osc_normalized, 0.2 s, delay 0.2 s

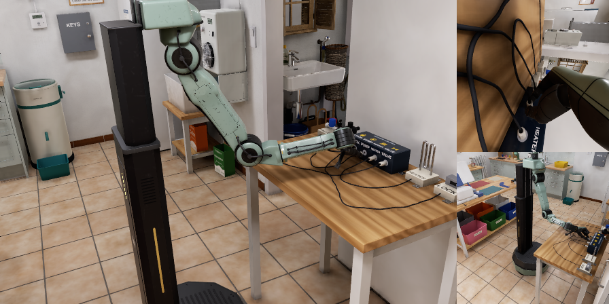R 754 -80 48, 82 4 -57, -3 100 2, 3, tips 20 40 148, 21 71 150, 9 54 76, -13 52 67. Base. Camera -312 -1353 753, 34 86 -39, 92 -39 -5

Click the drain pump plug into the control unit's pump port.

[0.041, 0.000, 0.002, -0.010, 0.012, 0.004, 1.00, 0.000, 0.000, 0.000, 0.000, 0.000, 0.000, 0.000, 0.000, 0.000, 0.000, 0.000, 0.000, 0.000, 0.000, 0.000]
